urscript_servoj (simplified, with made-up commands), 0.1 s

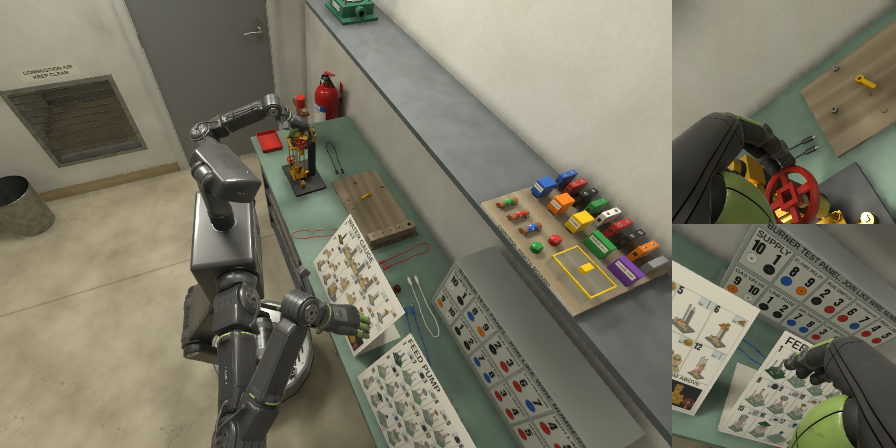R joints 30 94 15 138 -81 93 -132, 303 -314 1205, 0 0 -100, 100 1 -1, 96, tips 15 -12 123, 21 106 124, 4 106 125, -13 107 122, -28 104 102. L joints 102 115 -79 117 86 -77 15, 298 534 1121, -1 0 -100, -97 -23 1, 48, tips 15 -14 124, 24 -76 125, 6 -78 125, -10 -43 56, -22 -42 51. Torso joints 472. Base. Camera 189 -643 2114, 14 59 -80, 98 -18 4
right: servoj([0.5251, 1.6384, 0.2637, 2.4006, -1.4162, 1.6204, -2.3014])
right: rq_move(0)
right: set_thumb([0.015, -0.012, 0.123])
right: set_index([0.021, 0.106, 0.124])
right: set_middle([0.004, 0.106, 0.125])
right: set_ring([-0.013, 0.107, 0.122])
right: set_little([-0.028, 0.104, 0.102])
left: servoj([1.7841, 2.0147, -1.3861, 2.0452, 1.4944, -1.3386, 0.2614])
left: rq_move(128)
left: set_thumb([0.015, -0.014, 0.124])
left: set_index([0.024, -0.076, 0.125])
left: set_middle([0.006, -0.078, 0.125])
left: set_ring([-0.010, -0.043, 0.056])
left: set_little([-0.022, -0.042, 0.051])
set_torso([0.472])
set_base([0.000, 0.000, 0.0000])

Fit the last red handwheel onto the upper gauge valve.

left: servoj([1.7815, 2.0172, -1.3944, 2.0483, 1.4905, -1.3287, 0.2630])
left: rq_move(166)
left: set_thumb([0.016, -0.033, 0.121])
left: set_index([0.023, -0.067, 0.124])
left: set_middle([0.006, -0.069, 0.123])
